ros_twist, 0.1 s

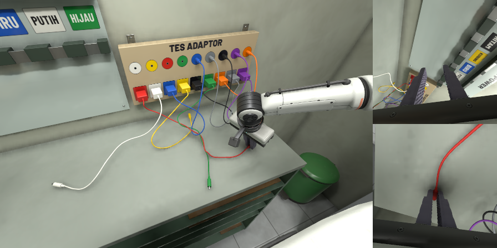R 422 -411 17, 12 -42 -90, 96 29 0, 11. L 488 360 246, 86 -50 -12, 37 45 81, 40. Base. Head -22 43. Camera 147 -31 495, 68 -27 -68, -38 -93 0

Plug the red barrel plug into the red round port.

right_twist: {linear: {x: 0.006, y: 0.003, z: 0.125}, angular: {x: 0.00, y: 0.00, z: 0.00}}
right_gripper: {position: 0.000}
left_twist: {linear: {x: 0.000, y: 0.000, z: 0.000}, angular: {x: 0.00, y: 0.00, z: 0.00}}
left_gripper: {position: 0.040}
cmd_vel: {linear: {x: 0.000, y: 0.000}, angular: {z: 0.00}}
head: {pan: 0.00, tilt: 0.00}
